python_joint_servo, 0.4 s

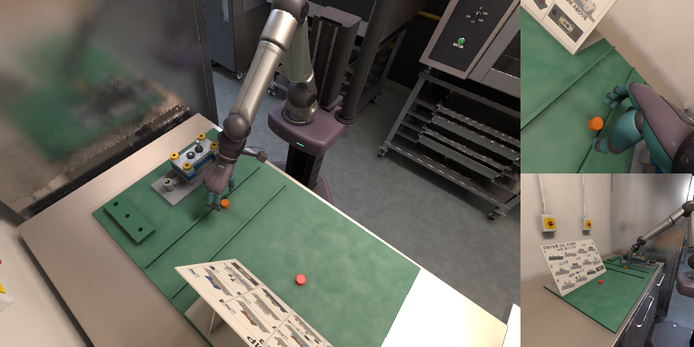R joints 8 19 15 110 -7 15 1, 552 65 64, -1 0 -100, 99 16 -1, 64, tips 15 7 125, 24 86 126, 6 86 126, -10 40 66, -22 39 59. Torso joints 595. Base. Camera 849 449 817, -47 -38 -79, -65 76 2
arm.servo_j([0.143, 0.332, 0.263, 1.926, -0.126, 0.256, 0.026])
arm.gripper.move(0.064)
arm.move_thumb(0.015, 0.007, 0.125)
arm.move_index(0.024, 0.086, 0.126)
arm.move_middle(0.006, 0.086, 0.126)
arm.move_ring(-0.010, 0.040, 0.066)
arm.move_little(-0.022, 0.039, 0.059)
torso.move(0.595)
base.move(0.000, 0.000, 0.000)

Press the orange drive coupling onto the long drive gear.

arm.servo_j([0.149, 0.333, 0.268, 1.931, -0.122, 0.250, 0.024])
arm.move_middle(0.006, 0.087, 0.126)
arm.move_ring(-0.010, 0.040, 0.065)
arm.move_little(-0.021, 0.039, 0.059)
